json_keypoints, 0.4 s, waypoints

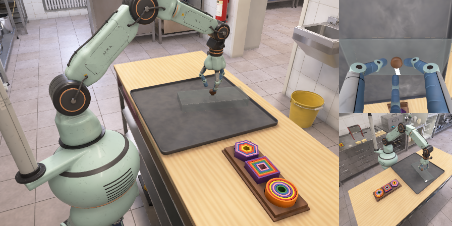R -192 -591 97, 1 1 -100, -92 -38 -1, 44, tips 0 -30 146, 26 15 146, -26 15 147. Base. Camera -838 340 705, 58 -59 -56, -72 -70 -1
{"arm": {"points": [-192.6, -591.3, 217.1, -162.4, -578.3, 97.4, -221.2, -602.8, 96.8], "thumb": [0.0, -29.9, 146.2], "index": [25.6, 14.9, 146.2], "middle": [-26.1, 14.9, 146.7]}, "base": [0.0, 0.0, 0.000]}

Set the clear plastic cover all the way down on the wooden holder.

{"arm": {"points": [-195.7, -593.1, 206.8, -165.5, -580.4, 87.1, -224.0, -604.8, 86.5], "thumb": [0.0, -30.1, 146.3], "index": [25.9, 15.2, 146.3], "middle": [-25.7, 14.9, 146.2]}, "base": [-0.4, 0.5, -0.001]}
